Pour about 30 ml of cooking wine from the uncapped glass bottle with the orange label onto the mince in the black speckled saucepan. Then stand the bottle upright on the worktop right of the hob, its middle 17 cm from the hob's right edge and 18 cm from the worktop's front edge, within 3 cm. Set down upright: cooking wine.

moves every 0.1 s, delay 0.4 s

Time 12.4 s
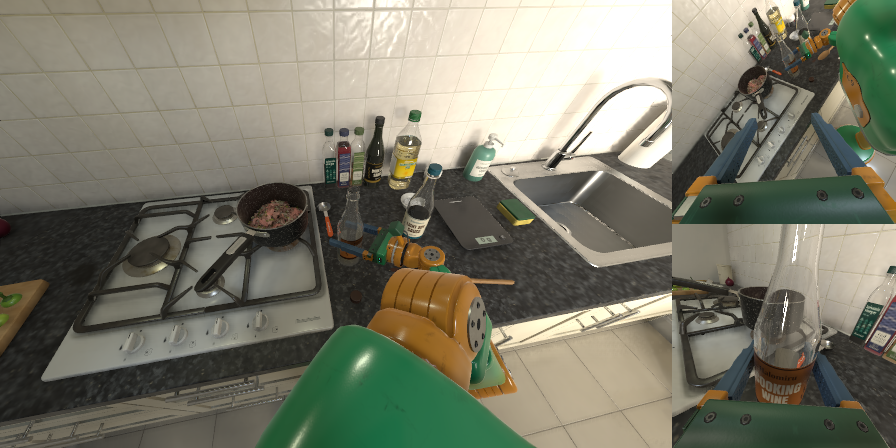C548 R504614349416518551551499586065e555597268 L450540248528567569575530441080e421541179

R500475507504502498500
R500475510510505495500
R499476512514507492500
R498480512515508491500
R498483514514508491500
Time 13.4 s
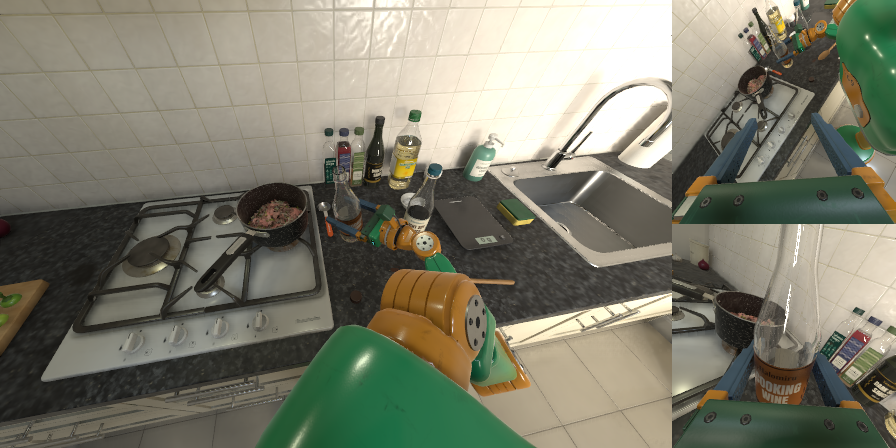C548 R502599358426518565559471575065e558594269 L450540248528567569575530441080e421541179

R497489520513508487500
R497491520512508487500
R498493520512508487500
R498494520512508487500
R497496519511508486500
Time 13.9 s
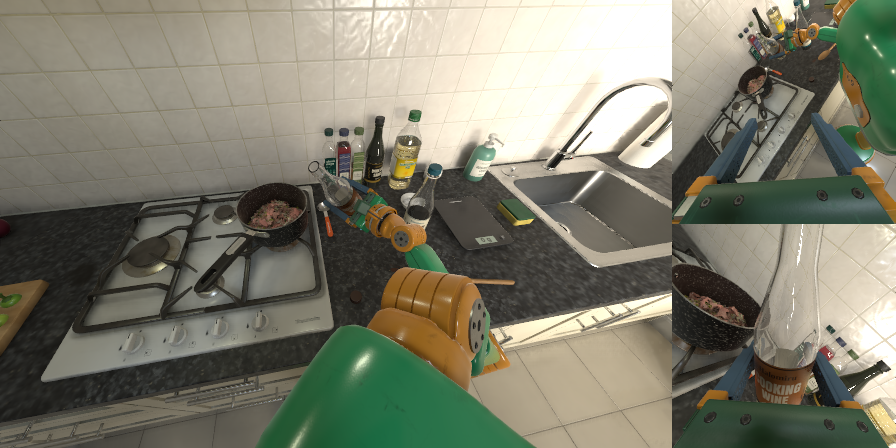C548 R500593370441514580558438554065e553598276 L450540248528567569575530441080e421541178

R497497518510508485500
R497498517510508485500
R497499516509507485500
R498500515509507484500
R498501513509508484500
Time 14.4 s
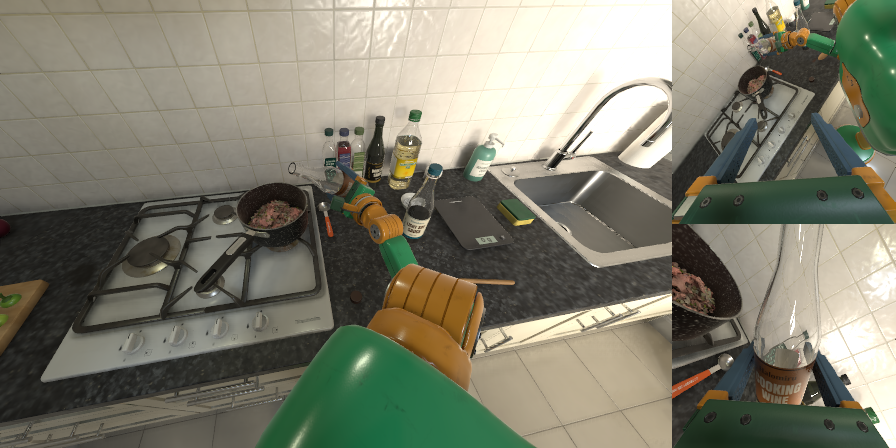C548 R499591380455510589547418533065e543602280 L450540248528567569575530441080e421541178

R499501510508508484500
R499502508507507484500
R499502506506507486500
R500502503506506488500
R500501500504504490500
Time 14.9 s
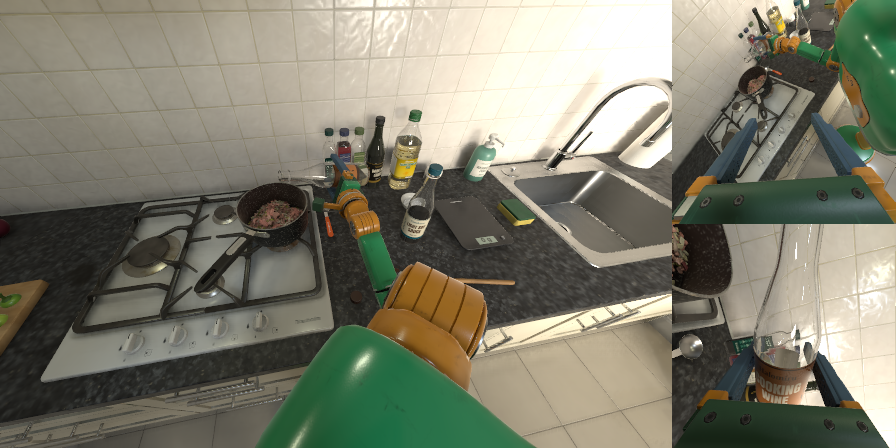C548 R498591389470505595525404513065e532604285 L450540248527567569575530441080e421541178

R501501499503503493500
R501500498501502496500
hold
hold
hold
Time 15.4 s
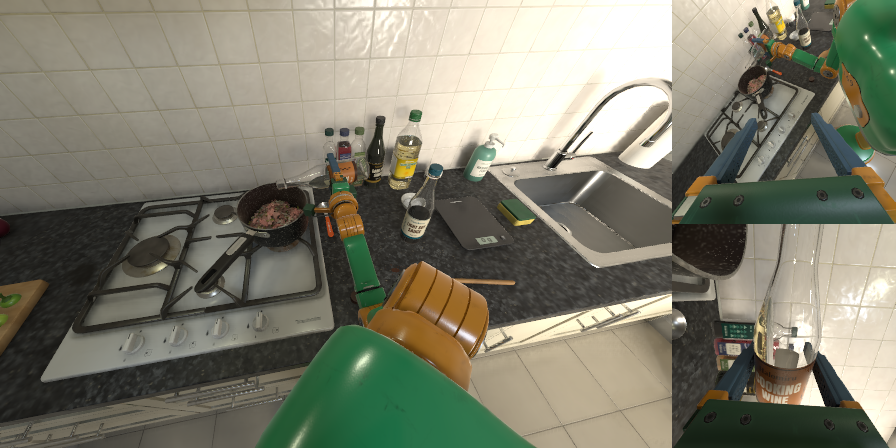C548 R498593392480501598503400501065e522605284 L450540247528567569575530441080e422541178

hold
hold
R501498498
hold
hold
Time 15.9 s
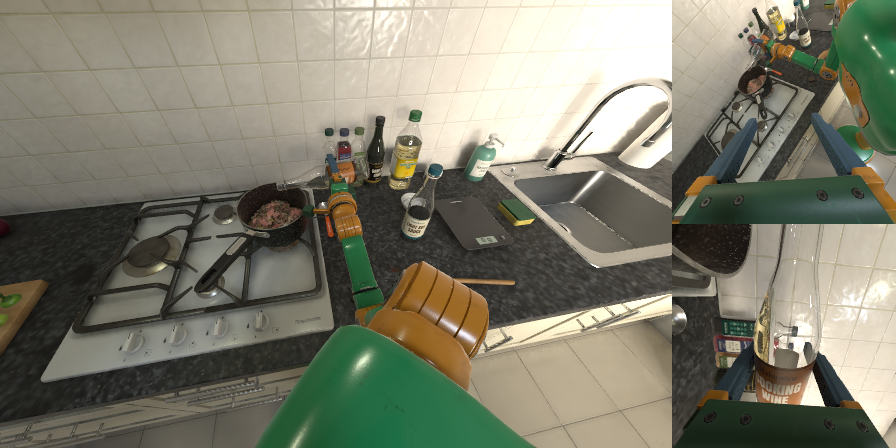C548 R498593392481501598501400501065e521605284 L450540248528567569575530441080e421541178

hold
hold
hold
hold
hold
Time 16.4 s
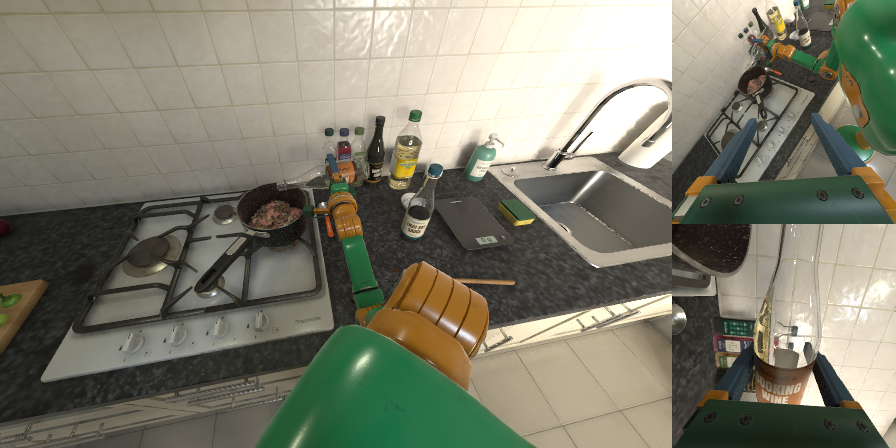C548 R498593392481501598501400501065e521605284 L450540248528567569575530441080e421541178

hold
R499494498502500496500
R499490498504500492500
R499489498504500490500
R499490498504500491500
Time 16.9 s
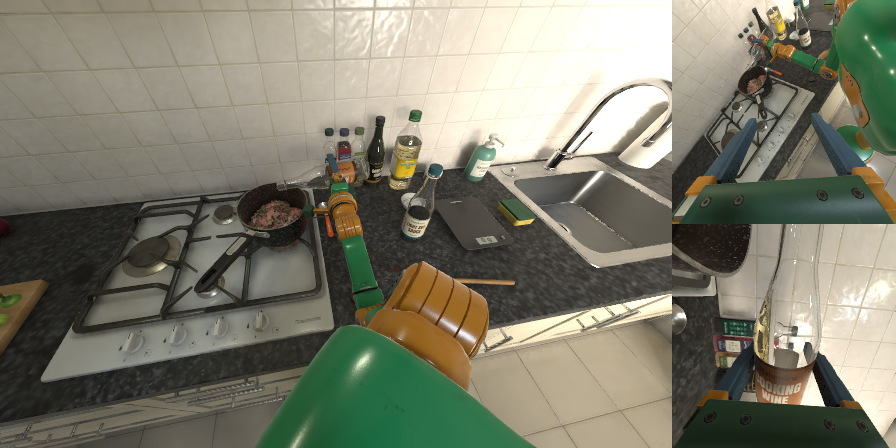C548 R498593392481501598501400501065e521605284 L450540248528567569575530441080e421541178

R499492498503500494500
R500495498
R500497498501500499500
hold
R501500498499500502500
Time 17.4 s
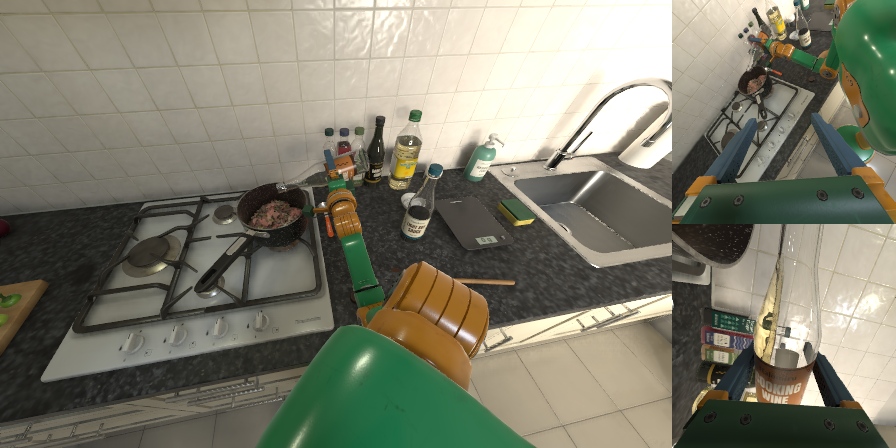C548 R497589392481497598487401495065e522605285 L450540247528567569575530441080e421541178

R502503498498500505500
R501506498497500508500
R501508499496500509500
R501507499497500508500
R501505498498500506500
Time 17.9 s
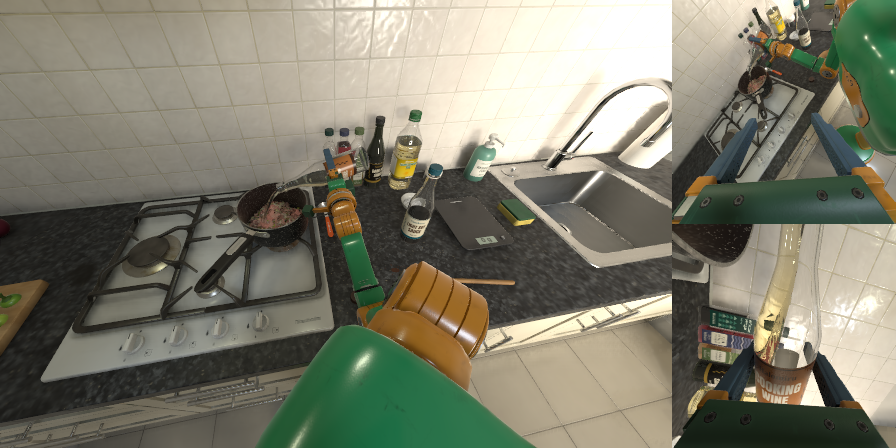C548 R497589392481497598487401495065e522605285 L450540248528567569575530441080e421541178

hold
hold
hold
hold
hold
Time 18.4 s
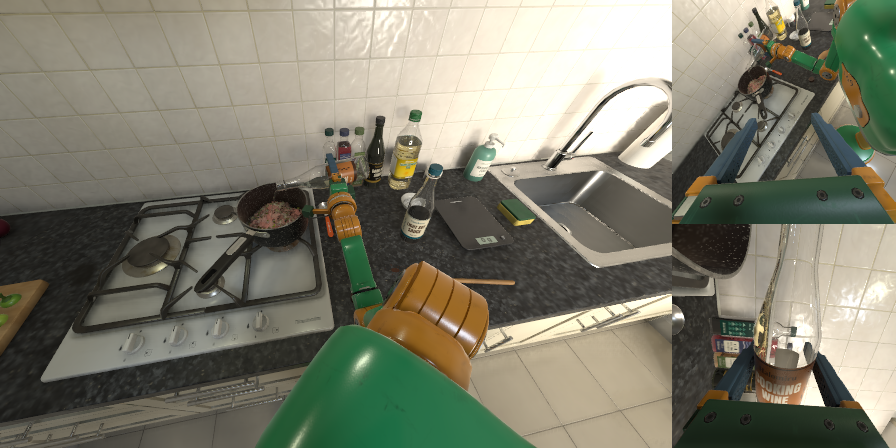C548 R498593392481500598501400500065e520605284 L450540248528567569575530441080e421541178

hold
hold
hold
hold
hold
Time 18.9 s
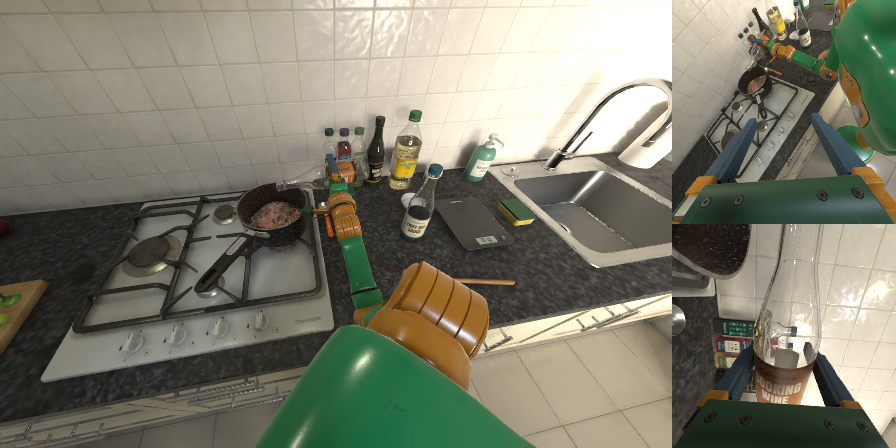C548 R498593392481500598501400500065e520605284 L450540248528567569575530441080e421541178

hold
hold
hold
hold
hold
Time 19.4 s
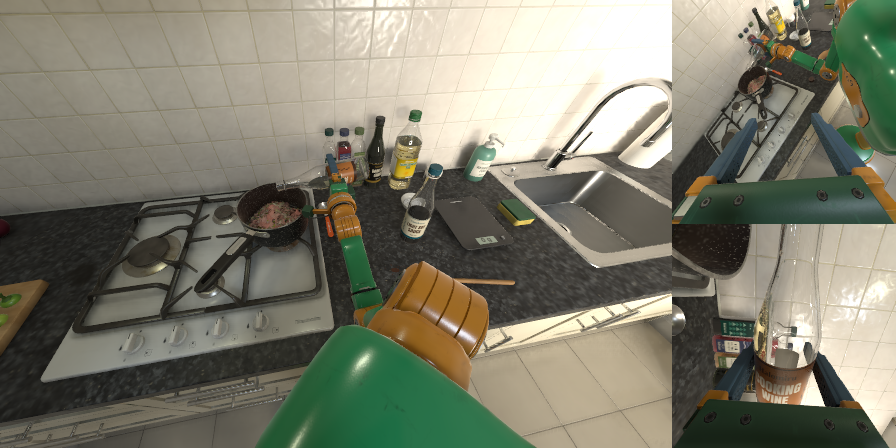C548 R498593392481500598501400500065e520605284 L450540248528567569575530441080e421541178

hold
hold
hold
hold
hold
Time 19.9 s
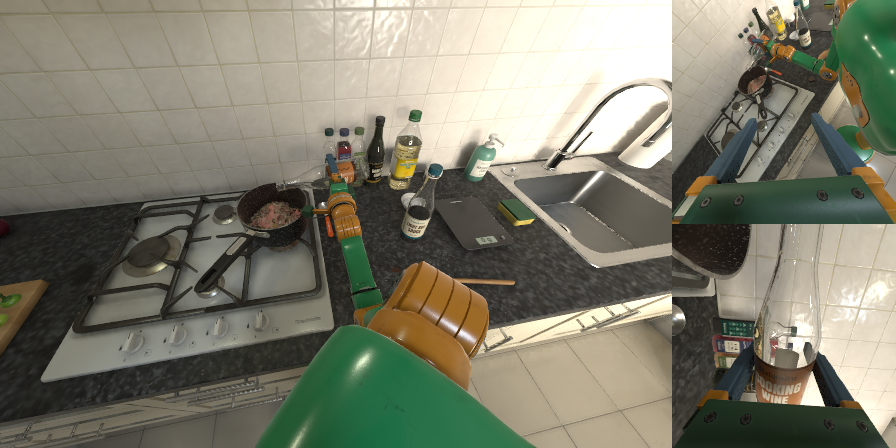C548 R498593392481500598501400500065e520605284 L450540248528567569575530441080e421541178

hold
hold
hold
hold
hold
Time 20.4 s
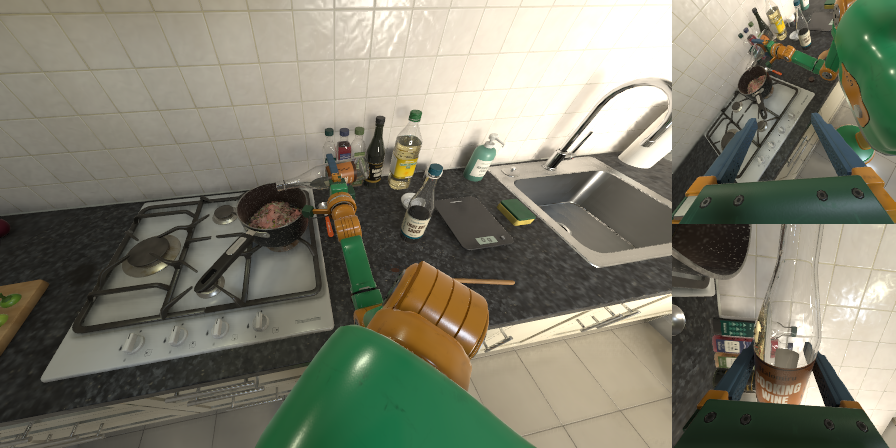C548 R498593392481500598501400500065e520605284 L450540248528567569575530441080e421541178

hold
hold
hold
hold
hold
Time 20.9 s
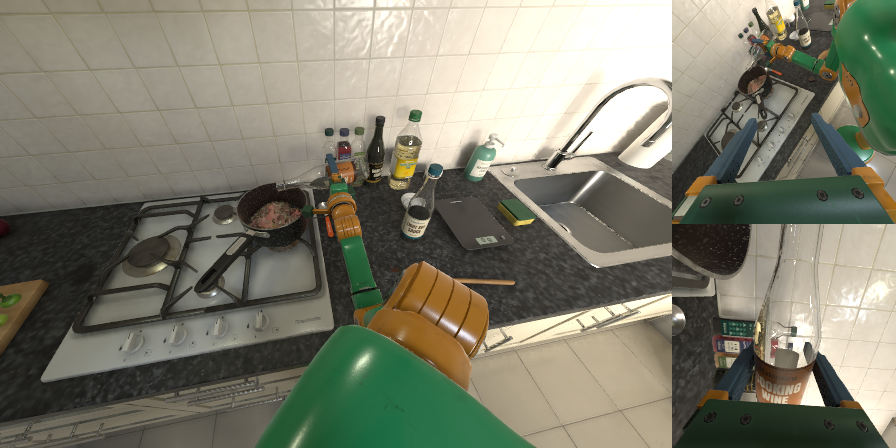C548 R498593392481500598501400500065e520605284 L450540248528567569575530441080e421541178

hold
hold
hold
hold
hold
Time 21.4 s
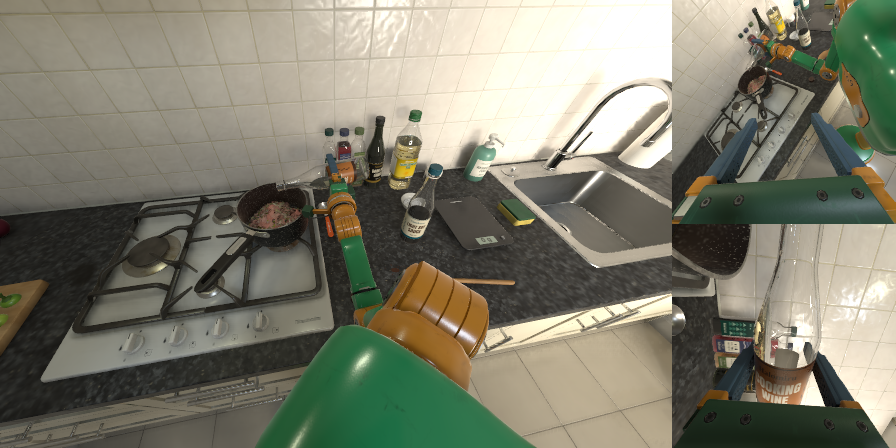C548 R498593392481500598501400500065e520605284 L450540248528567569575530441080e421541178

hold
hold
hold
hold
hold
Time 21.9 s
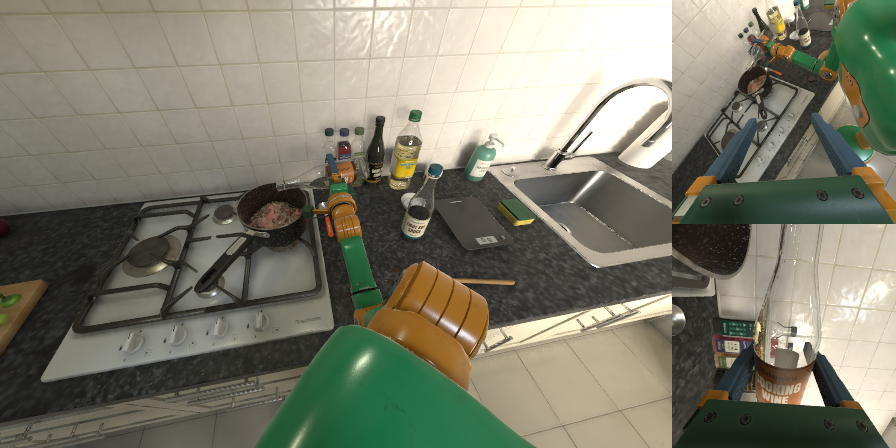C548 R498593392481500598501400500065e520605284 L450540248528567569575530441080e421541178

hold
hold
hold
hold
hold
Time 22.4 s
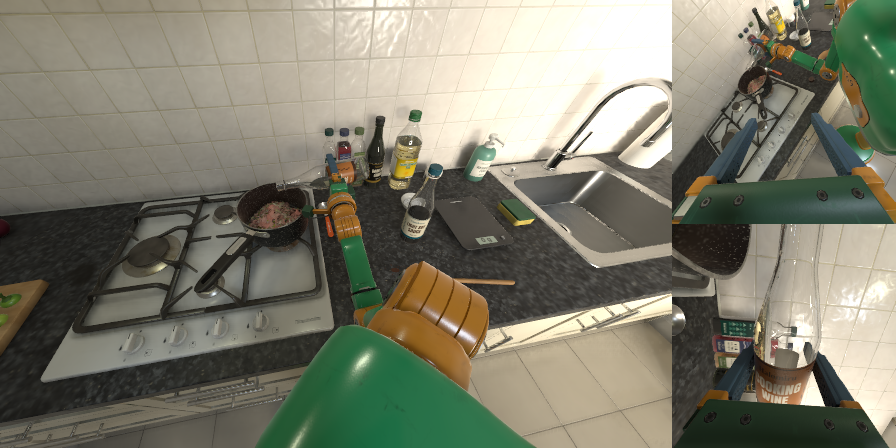C548 R498593392481500598501400500065e520605284 L450540248528567569575530441080e421541178

hold
hold
hold
hold
R500498498498498504500
